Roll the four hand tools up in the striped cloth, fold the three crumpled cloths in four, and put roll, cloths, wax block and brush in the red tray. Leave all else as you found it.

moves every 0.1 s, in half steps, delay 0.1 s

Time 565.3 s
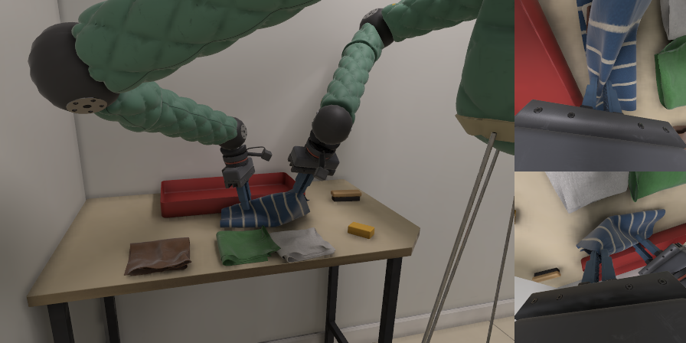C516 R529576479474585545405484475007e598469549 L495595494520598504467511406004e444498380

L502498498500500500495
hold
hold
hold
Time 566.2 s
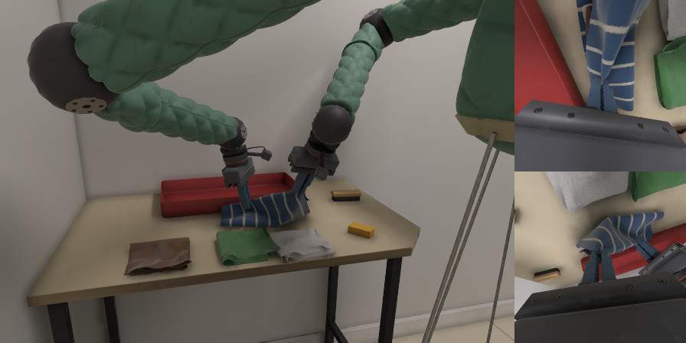C516 R529576479474585545405484475007e598469549 L495594494520598504467511406002e443497379

L498478498500494500500
L500476498498494500500
L500478498498494500500
L500478498498494500500
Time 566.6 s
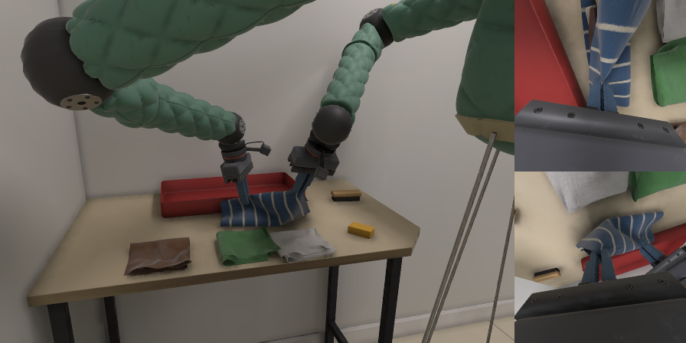C516 R529576479474585545405484475007e598469549 L494590494520598505472510405002e442496378

L498478498498494500500
L498478500498494500500e499490508
L498476498500494500500
L500478498500494500500
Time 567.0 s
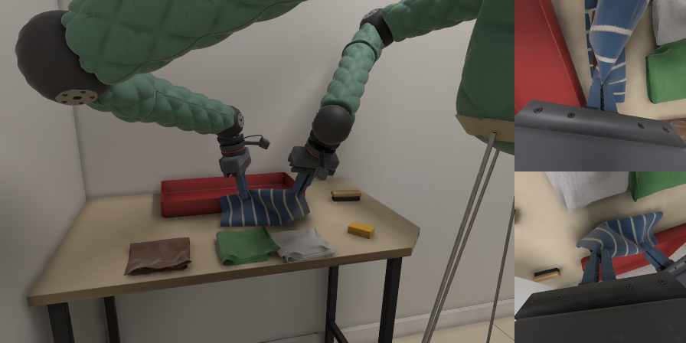C516 R529576479474585545405484475007e598469549 L493586493521598505476509403002e441493377

L500486498
hold
hold
hold
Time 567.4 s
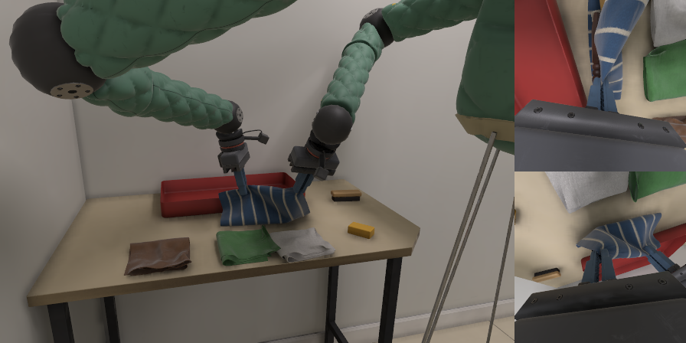C516 R529576479474585545405484475007e598469549 L493584493521598505478509403002e441492377

hold
hold
hold
hold
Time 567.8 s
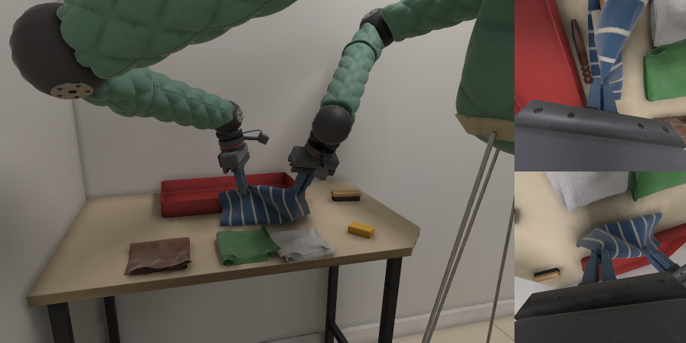C516 R529576479474585545405484475007e598469549 L493584493521598505478509403002e441492377

hold
hold
hold
hold
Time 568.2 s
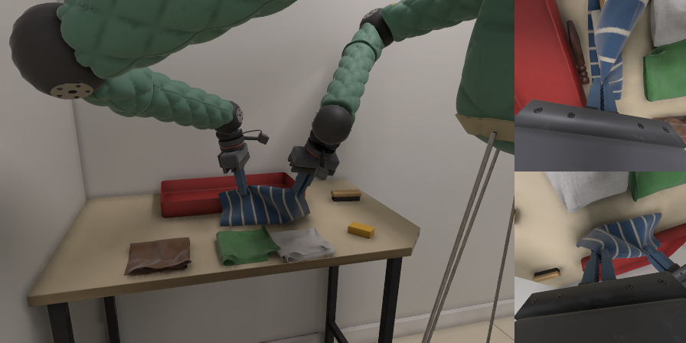C516 R529576479474585545405484475007e598469549 L493584493521598505478509403002e441492377

hold
R507498497 L505494495502496502500
R509498496502500500500 L508490487504494503500
R511498494 L509486481508492501500
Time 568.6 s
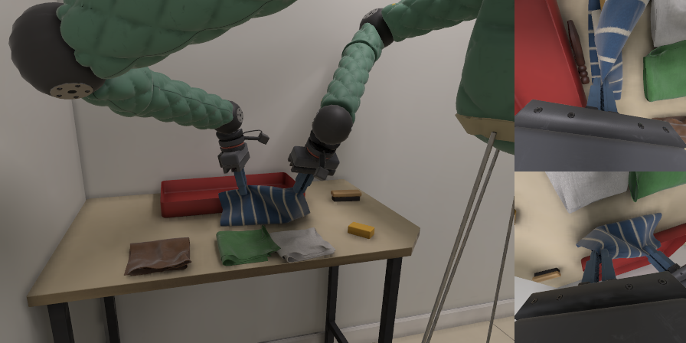C516 R529577479474585545405484475007e598469549 L493583492520598506480510403002e441492375

R512498492502500502500 L511482475510488502500
R514498492502500502500 L511482474511486504500
R513498494502500500500 L511482475511488504500
R515500495504500501500 L511482475511488504500
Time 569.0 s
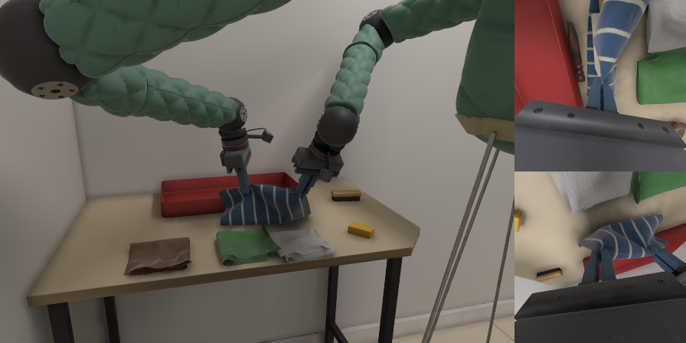C516 R531577477473584546405483475007e598470549 L495580487516597515488517402002e439492366

R515500495 L511484474510488502500
R514500490502502500500 L511488472510488502500
R515502486504502501500 L512490470512490502500
R517504483506500501500 L512496468514490502500
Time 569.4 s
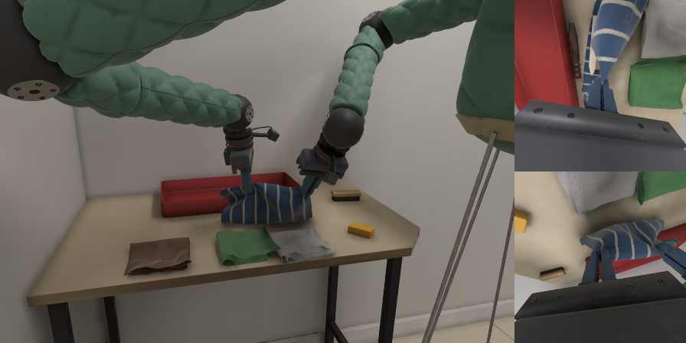C516 R534577475473583548405483475007e597472548 L497578481513596524497525403002e439492356

R518506481506500501500 L514500466516490503500
R516506480508500501500 L515502464516490503500
R516506479508500501500 L512500466514492502500
R518506479506502501500e480514484 L512502466514492502500e503506460
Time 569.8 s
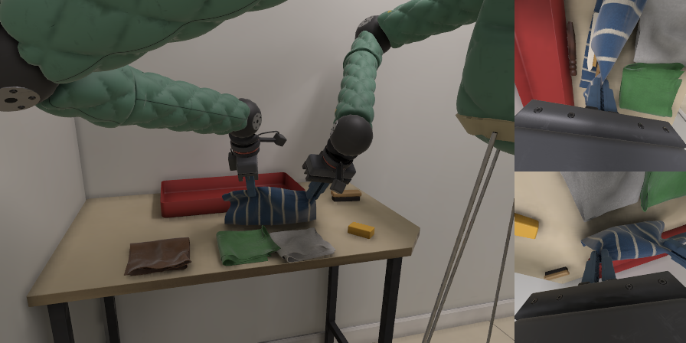C516 R537579471472580553405484474007e593477544 L499578474509593536503536407002e440494344

R518506481506502501500 L514502466514492502500
R515508482506500501500 L514504468514492502500
R511510482506500503500 L512508470512492502500
R511512482 L511512474510496502500
